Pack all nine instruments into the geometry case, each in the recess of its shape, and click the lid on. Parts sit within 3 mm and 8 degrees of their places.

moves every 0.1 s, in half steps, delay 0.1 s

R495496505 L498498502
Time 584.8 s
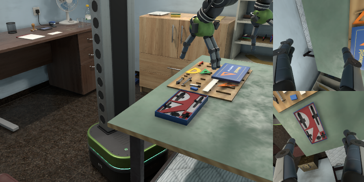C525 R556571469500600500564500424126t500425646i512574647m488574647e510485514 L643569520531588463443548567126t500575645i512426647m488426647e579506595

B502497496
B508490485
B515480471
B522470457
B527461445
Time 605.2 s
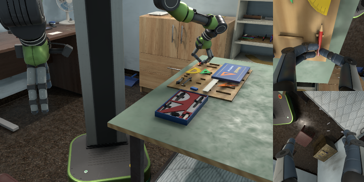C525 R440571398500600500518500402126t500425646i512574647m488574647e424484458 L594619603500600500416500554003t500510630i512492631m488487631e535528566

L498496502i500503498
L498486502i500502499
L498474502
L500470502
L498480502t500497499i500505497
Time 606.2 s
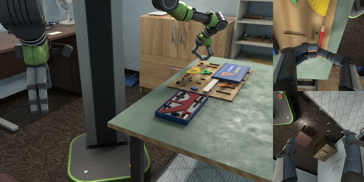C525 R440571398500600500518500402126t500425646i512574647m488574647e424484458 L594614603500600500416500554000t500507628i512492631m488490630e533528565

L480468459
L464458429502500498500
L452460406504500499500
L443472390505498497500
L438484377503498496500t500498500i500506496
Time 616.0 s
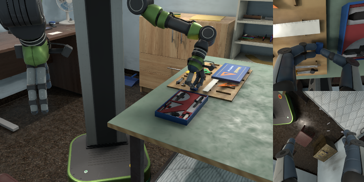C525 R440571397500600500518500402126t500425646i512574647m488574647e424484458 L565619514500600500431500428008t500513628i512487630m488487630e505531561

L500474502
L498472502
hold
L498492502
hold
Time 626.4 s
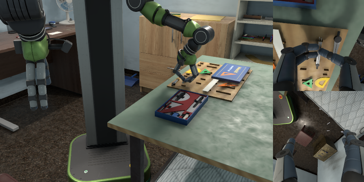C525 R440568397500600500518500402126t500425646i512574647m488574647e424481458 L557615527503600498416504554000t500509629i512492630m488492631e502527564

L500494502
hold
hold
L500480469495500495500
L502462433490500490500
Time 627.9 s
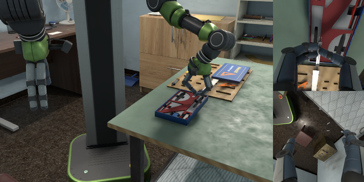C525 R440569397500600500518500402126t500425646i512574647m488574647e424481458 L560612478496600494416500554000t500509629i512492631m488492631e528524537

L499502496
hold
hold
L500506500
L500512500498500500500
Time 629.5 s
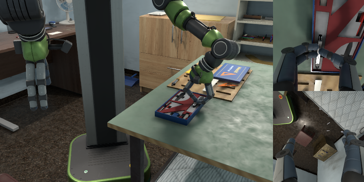C525 R440569397500600500518500402126t500425646i512574647m488574647e424481458 L560617475494600493416499554002t500510629i512491631m488491631e532522531

hold
Lt500501500
hold
L499490506500496500500
L498476512502490502500m500499500
L496462528502476502500
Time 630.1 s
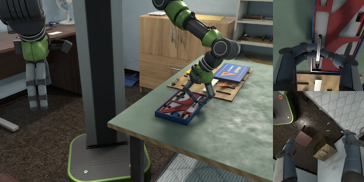C525 R440569397500600500518500402126t500425646i512574647m488574647e424481458 L560617475494600493415498553006t500512630i512488631m488488631e531523533

L494450546504460503500
L491452563504440503500
L491462570505424503500m500501500
L491476570507412504500
L492488568507404504500
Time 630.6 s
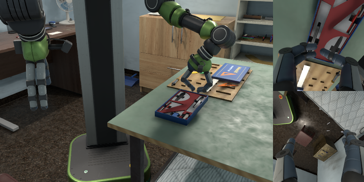C525 R440568397500600500518500402126t500425646i512574647m488574647e424481458 L559608486495600494401496516006t500512630i512488631m488488631e521527548

L491494563507400504500
L491498563505400503500
L491498561505400503500
L491498561505398503500
L491498561506398501500
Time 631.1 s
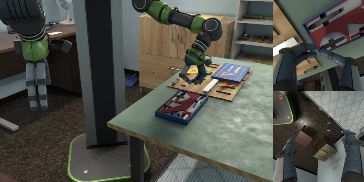C525 R440569397500600500518500402126t500425646i512574647m488574647e424481458 L558607499496600495413494451006t500512630i512488631m488489631e509528560

L491498561506398501500
L493500562506400499500
L494500560504402499500
L494500546502428498500
hold
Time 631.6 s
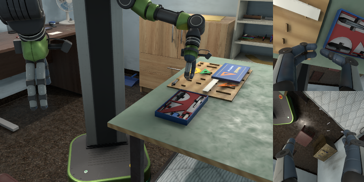C525 R440568397500600500518500402126t500425646i512574647m488574647e424480458 L556607513497600497479497402006t500512630i512488631m488489631e488524569

hold
hold
L500500502500500500500
L500498502
hold
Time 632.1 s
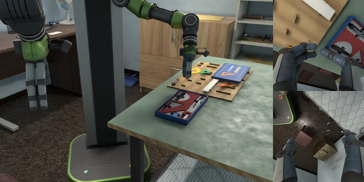C525 R440568397500600500518500402126t500425646i512574647m488574647e424480458 L556607515498600497489497401006t500512630i512488631m488489631e486523570

L498500508500516498500t500504500i500496500m500496500
L497504522500548498500
L497508534499574496500
L496510540499588496500
L495510542499592496500t500501500
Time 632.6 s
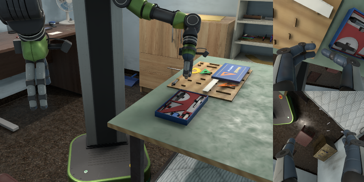C525 R440568397500600500518500402126t500425646i512574647m488574647e424480458 L556608518499600497461497408013t500516630i512485631m488485631e488524566

L495508542501594496500
L495510542501596496500
L495510542503594496500
L495510542503594496500
L495508542503594496500
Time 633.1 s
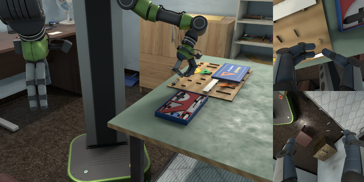C525 R440568397500600500518500402126t500425646i512574647m488574647e424481458 L555610527501600497410500456015t500517630i512484631m488485631e494526564

L495508542503594496500
L493510542505594495500
L493510542505594495500
L493510542505594497500
L495506534504578499500
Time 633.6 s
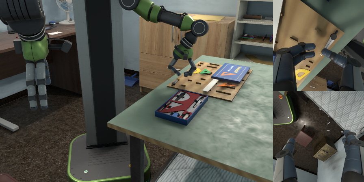C525 R440568397500600500518500402126t500425646i512574647m488574647e424480458 L554612536503600498403504526015t500517630i512484631m488485631e494526565

L497504522
L498500510502520500500
hold
hold
hold
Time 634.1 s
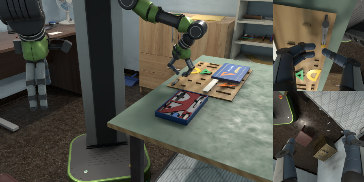C525 R440568397500600500518500402126t500425646i512574647m488574647e424480458 L553613539503600498414503551015t500517630i512484631m488485631e494526566

L490502498500496498500
L482506496500494500500
L474510497502492502500
L474514497503494505500
L482522498503496505500
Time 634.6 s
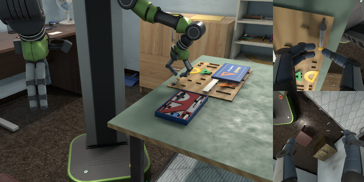C525 R440568397500600500518500402126t500425646i512574647m488574647e424480458 L551614539502600499413502548015t500517630i512484631m488485631e493526566

L490528498
L498526500
L500520500
L500512502
hold
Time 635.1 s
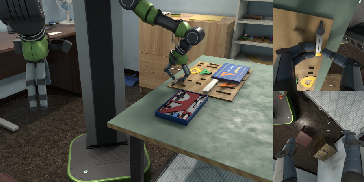C525 R440568397500600500518500402126t500425646i512574647m488574647e424480458 L549620538500600500412500547015t500517630i512484631m488485631e495526566

hold
hold
Lt500496500i500505500m500505500
Lt500495500
Lt500495500i500506500m500506500
Lt500495500i500506500m500506500
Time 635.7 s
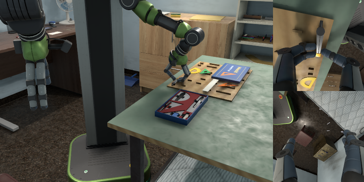C525 R440568397500600500518500402126t500425646i512574647m488574647e424480458 L549620538501600500412500547009t500514630i512487631m488488631e495526566

Lt500500499i500506500m500501500
L498496502t500498498i500501498m500502498
L498494502t500497497i500502497m500503497
L498482502
L500472502t500496499i500502499
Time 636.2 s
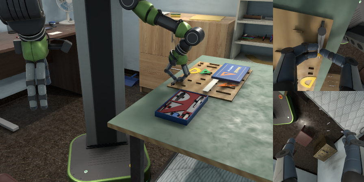C525 R440568397500600500518500402126t500425646i512574647m488574647e424480458 L549619538501600500412500547003t500511629i512491630m488491630e495526566

L500476502t500496498i500503499m500503499
L500486502t500495498
Lt500495497i500504498
hold
hold
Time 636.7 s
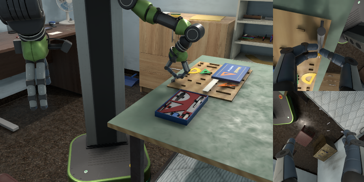C525 R440568397500600500518500402126t500425646i512574647m488574647e424480458 L549616538501600500412500547003t500511629i512491630m488491630e494526567

L497478477493528494500
L494456452488560489500
L490450439488584489500
L490458441491592494500
L493474447496594501500
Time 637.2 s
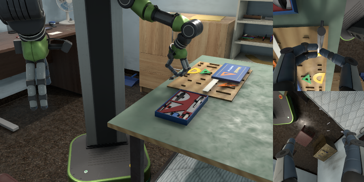C525 R440568397500600500518500402126t500425646i512574647m488574647e424480458 L548609530505600494434508575002t500511629i512491630m488491630e494525573

L496486452503596505500
L497494456505598503500
L495498458506600501500
L494500460500600498500
L494500460496600497500
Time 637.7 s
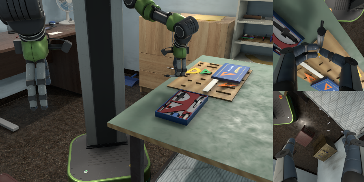C525 R440569397500600500518500402126t500425646i512574647m488574647e424480458 L547607521499600495494505600002t500511629i512491630m488491630e500526574

L494498460495598497500
L494498460493598496500
L494498460493600494500
L494498462491600494500
L494498462491600494500
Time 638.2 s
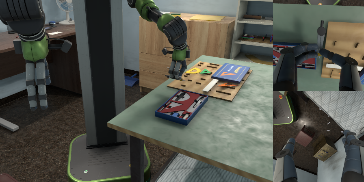C525 R440568397500600500518500402126t500425646i512574647m488574647e424481458 L546607510496600493570508571002t500511629i512491630m488491630e504525579

L494498460491598494500
L496500460491598494500
L494502460489598492500
L495508454489596492500
L493516447489594492500t500494496
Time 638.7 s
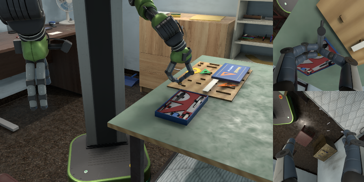C525 R440568397500600500518500402126t500425646i512574647m488574647e424480458 L544607501494599491600506503002t500511629i512491630m488491630e504524584

L492530439489590492500
L493538437489582494500
L495530454491556496500
hold
L499504494496508499500
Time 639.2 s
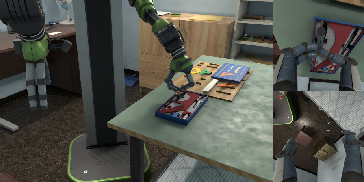C525 R440569397500600500518500402126t500425646i512574647m488574647e424480458 L543613489493599489585500447003t500511629i512491631m488491631e504525580

hold
L500498502
L500500502
L500508502498500502500
L500516502498502502500
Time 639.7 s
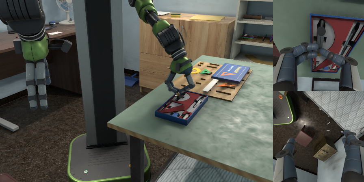C525 R440568398500600500518500402126t500425646i512574647m488574647e424481458 L543614489493599488584499446003t500511629i512491631m488491631e504525580

L499520504
L501520504
hold
hold
L499502504
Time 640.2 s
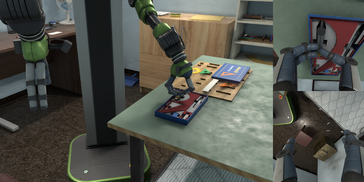C525 R440568397500600500518500402126t500425646i512574647m488574647e424481458 L543617489492599487584499445003t500511629i512490631m488491631e504525579

L499500504
hold
Lt500496497i500503499
Lt500498499i500501500m500501500
Lt500501500i500499500m500499500
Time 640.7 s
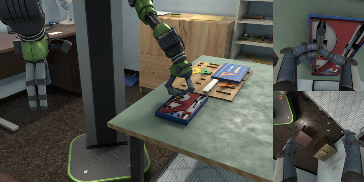C525 R440569397500600500518500402126t500425646i512574647m488574647e424481458 L543618489493599487584499445003t500511629i512490631m488491631e504525579

Lt500502500i500498500m500498500
Lt500503500i500497500m500497500
Li500497500m500497500
Li500497500
hold
L500496502i500498501
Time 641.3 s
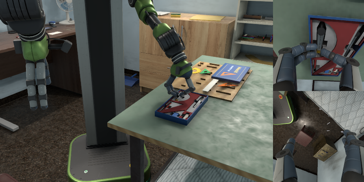C525 R440568397500600500518500402126t500425646i512574647m488574647e424481458 L543618489492599487584499445008t500513629i512488630m488488631e504525579

L507484506502496500500i500498501
L516466510502488502500m500499500
L535452518501474504500
L553448528503458505500t500501501i500501500
L566458534505440507500
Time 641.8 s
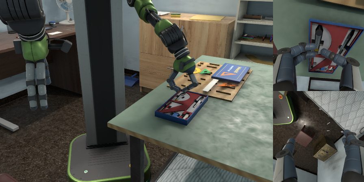C525 R440568397500600500518500402126t500425646i512574647m488574647e424480458 L547612491492599487589501453010t500514629i512486631m488487631e503525580

L574470538506424509500
L578482539508410512500
L582490540510402512500
L581496542510398512500
L581498542510396512500i500499500
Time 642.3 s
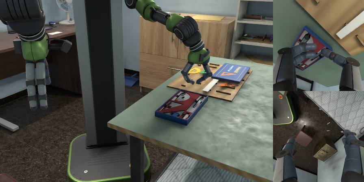C525 R440568397500600500518500402126t500425646i512574647m488574647e424480458 L565607500491599486597511521010t500514629i512487631m488486631e502526570

L581500542509396514500
L581498542509396514500
L581498542511396515500
L581498542511396515500
L582500540511396515500
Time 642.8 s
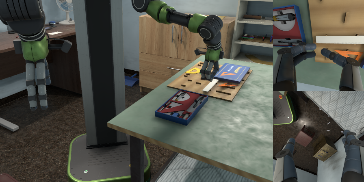C525 R440568397500600500518500402126t500425646i512574647m488574647e424481458 L583607508491599485552517584011t500514629i512486631m488486631e514528556

L581502542511398515500
L579506541512404513500
L577514541510412512500
L576526538508426510500
L570534537506440509500
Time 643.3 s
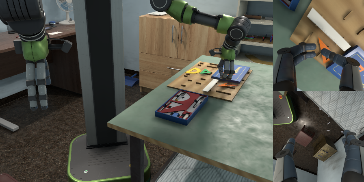C525 R440568397500600500518500402126t500425646i512574647m488574647e424481458 L600610517491599486484512598011t500514629i512486631m488486631e535525545

L548526526503462505500
L523512515502482502500
hold
hold
hold
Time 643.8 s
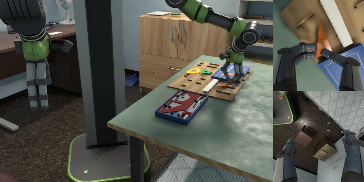C525 R440568397500600500518500402126t500425646i512574647m488574647e424481458 L607613520491599486467510594011t500514629i512486631m488486631e545521543

hold
hold
L498516500t500502500i500499500m500499499
L498532500
L496536501t500501500
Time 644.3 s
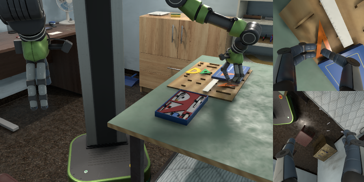C525 R440568397500600500518500402126t500425646i512574647m488574647e424481458 L606616520491599486468510594013t500516630i512486631m488486630e546521542

L498524502m500499500
L498512502
hold
hold
hold
Lt500497501i500504500m500504500
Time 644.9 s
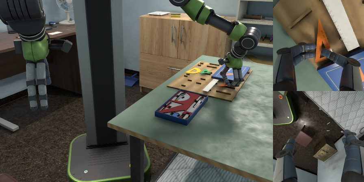C525 R440568397500600500518500402126t500425646i512574647m488574647e424481458 L606619520491599486468510594012t500515629i512485631m488485630e548520541

Lt500496501i500505500m500505500
Lt500496501i500505500
Lt500495500i500505500m500505500
Lt500499499i500501499m500501500
L498498502t500497497i500502498m500502498
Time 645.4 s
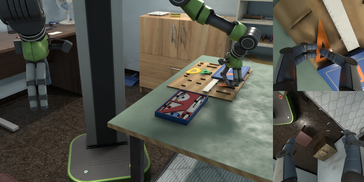C525 R440568397500600500518500402126t500425646i512574647m488574647e424481458 L606619520491599486468510594004t500510629i512489631m488489631e548520541

L498498502i500502498m500502498
L498494502t500497498i500504498m500503498
L498488502t500496499
L500478502t500496498i500504498m500504498
L500472502t500495497i500504498
L498478502
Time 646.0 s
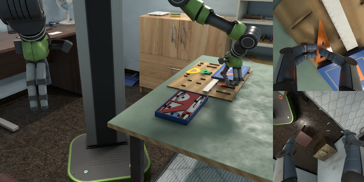C525 R440568397500600500518500402126t500425646i512574647m488574647e424481458 L606618520491599486468510594003t500510629i512490630m488490630e547520542

hold
hold
hold
L475476482
L448454465502498498500
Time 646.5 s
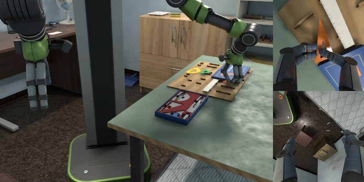C525 R440569397500600500518500402126t500425646i512574647m488574647e424481458 L606615520491599486468510594003t500510629i512490630m488490630e546521543

L419450446504496499500
L403458435505494497500
L389476424503492496500
L381488416499492496500
L375496412495490495500
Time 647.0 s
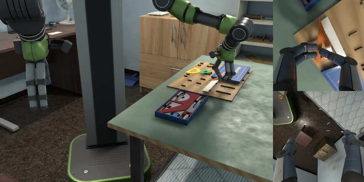C525 R440569397500600500518500402126t500425646i512574647m488574647e424481458 L588607506494599489464508593003t500510629i512490630m488490630e529526545

L371498412491490492500
L371498414491490492500
L369498411493490492500
L371500412497490495500
L375504412502492498500
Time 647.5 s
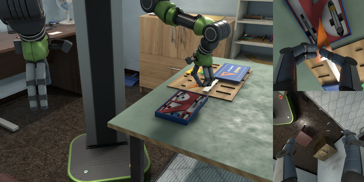C525 R440568397500600500518500402126t500425646i512574647m488574647e424481458 L564607489501599485459514590003t500510629i512490630m488490630e519527548

L388514419510492502500
L401526426515494505500
L417540438517496508500
L431548449517498508500
L456536468511498506500
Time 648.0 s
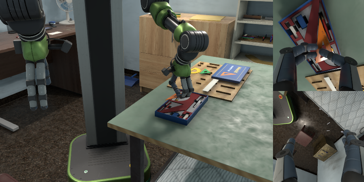C525 R440569397500600500518500402126t500425646i512574647m488574647e424481458 L540611472502600493454507589003t500510629i512490630m488490630e520526537

Lt500494496m500503499
L492504498
hold
hold
L499504504496500497500
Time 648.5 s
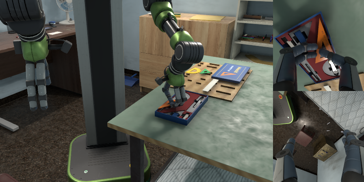C525 R440568397500600500518500402126t500425646i512574647m488574647e424481458 L534616468499600498453501589003t500510629i512490631m488490631e521523529

L501508504495500495500
L499510504
L500508502
L499506504
L499502506
